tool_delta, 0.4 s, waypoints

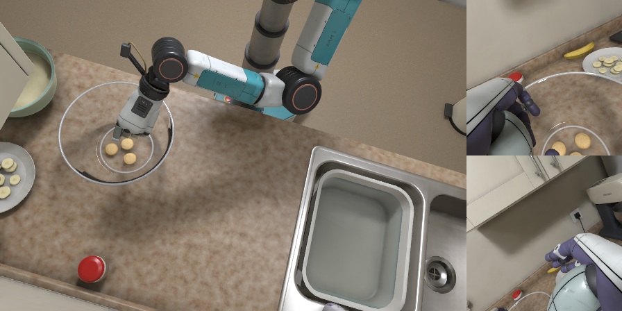R -289 553 637, 47 32 -82, -86 -4 -51, 93, tips 15 -10 122, 21 103 119, 4 105 123, -13 105 119, -28 101 98. L -179 785 339, -32 94 12, 36 0 93, 26, tips 16 -17 107, 16 -79 105, 7 -36 87, -8 -31 78, -19 -32 71. Camera 950, 10 94 32, 99 -11 0

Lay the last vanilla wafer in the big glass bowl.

R500500500500500500500 L511528446502515496499t500500500i500501500m500500500r500500500l500500500
